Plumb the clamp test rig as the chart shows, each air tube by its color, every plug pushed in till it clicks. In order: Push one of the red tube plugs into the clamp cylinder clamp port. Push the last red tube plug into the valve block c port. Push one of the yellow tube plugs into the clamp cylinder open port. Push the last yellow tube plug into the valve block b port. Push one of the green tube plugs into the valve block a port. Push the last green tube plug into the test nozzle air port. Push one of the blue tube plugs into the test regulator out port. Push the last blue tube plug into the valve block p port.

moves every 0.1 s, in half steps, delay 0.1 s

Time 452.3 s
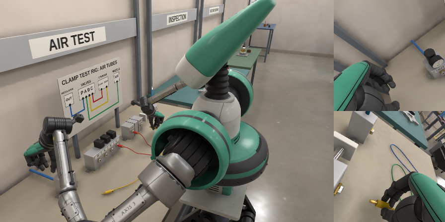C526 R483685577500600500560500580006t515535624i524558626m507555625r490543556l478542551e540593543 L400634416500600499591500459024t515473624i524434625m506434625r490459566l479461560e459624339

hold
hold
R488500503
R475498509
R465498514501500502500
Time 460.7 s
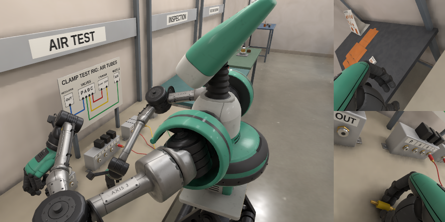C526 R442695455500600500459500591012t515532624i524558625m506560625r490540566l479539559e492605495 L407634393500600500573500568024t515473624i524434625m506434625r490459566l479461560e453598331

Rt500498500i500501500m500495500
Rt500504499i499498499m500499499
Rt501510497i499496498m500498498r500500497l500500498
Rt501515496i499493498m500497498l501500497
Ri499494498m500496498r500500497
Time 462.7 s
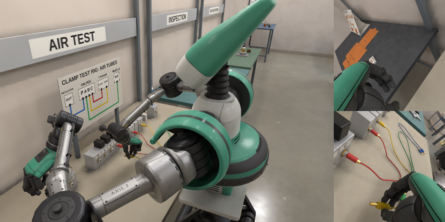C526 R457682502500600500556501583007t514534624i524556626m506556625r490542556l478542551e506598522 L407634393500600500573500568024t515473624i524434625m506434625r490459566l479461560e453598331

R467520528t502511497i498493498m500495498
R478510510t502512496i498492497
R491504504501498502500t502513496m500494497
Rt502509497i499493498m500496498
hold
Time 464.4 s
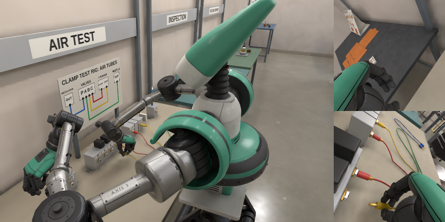C526 R447685510495600503565501576007t514534624i525556626m506556625r490542556l478542551e503600518 L407634393500600500573500568024t515473624i524434625m506434625r490459566l479461560e453598331

R470496516503508507500
R473498512
R476500511
R480500509
R485498507501500502500
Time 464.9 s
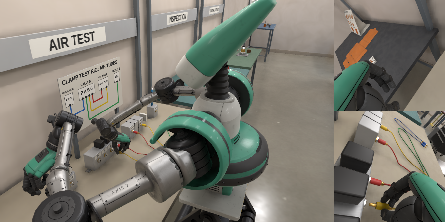C526 R440685514492600505568502573007t514534624i525556626m506556625r490542556l478542551e500601514 L407634393500600500573500568024t515473624i524434625m506434625r490459566l479461560e453598331

R491498504
R495498502
R496500502
R498500501
hold
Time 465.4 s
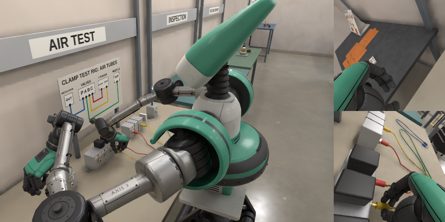C526 R439685514491599505568502573007t514534624i525555626m506556625r490542556l478542551e499601513 L407634393500600500573500568024t515473624i524434625m506434625r490459566l479461560e453598331

hold
R495500502
R491498504
R487498506
R483498506t502511497i498493497m500495498
R480500505t502513496i498492497m500494498
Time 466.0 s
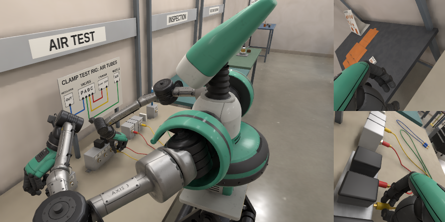C526 R437685515492600505568502573007t514535624i525556626m506557625r490542556l478542551e498602511 L407634393500600500573500568024t515473624i524434625m506434625r490459566l479461560e453598331

R478498505
R476498506
R476498504
R479498503
R481498502
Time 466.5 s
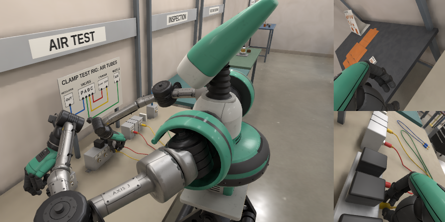C526 R435685515492600505568502573006t513537623i525557626m506558626r490542556l478542551e497603508 L408634393500600500574500568024t515473624i524434625m506434625r490459566l479461560e453598331

R490498502
R499500503
R503502503
R507502501
R506500499
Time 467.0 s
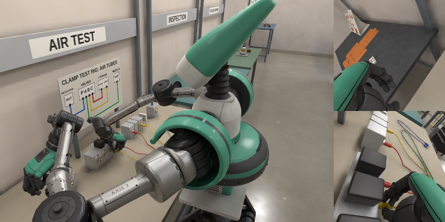C526 R436685515491599505568503573005t514536624i525556626m506557626r490542556l478542551e498602510 L407634393500600500573500568024t515473624i524434625m506434625r490459566l479461560e453598331

R504500500
Rt502508498i498493498m499495498
Rt502509497i497492497m499495497
Rt502510497r500501500
Rt502506498i498497498m500499498r500500502l500499501
Rt501498500i500505500m500506500r500499503l501497503
Rt501493500i500510499m501510500r500498508l501498507
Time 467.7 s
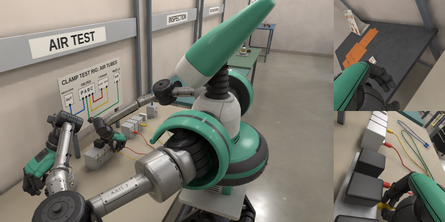C526 R436685515491599505568503573008t514534624i524557626m506557625r490542558l478541552e498602511 L407634393500600500573500568024t515473624i524434625m506434625r490459566l479461560e453598331

Rt501492501i501510500m500510501r500499505
Rt500493501i500507500l500500505
Rt500497500m500502500r500500502l500500502
Rr500500502
R502498499l501500501
R505490498r500500502
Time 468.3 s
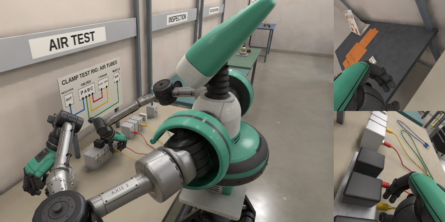C526 R437685515491599505568502573025t515527624i524566625m506566625r490541564l478539559e498602511 L407634393500600500573500568024t515473624i524434625m506434625r490459566l479461560e453598331

R513478494
R527458488r500499501
R545446482500496500500
R565452478499476498500
R579468480498452495500
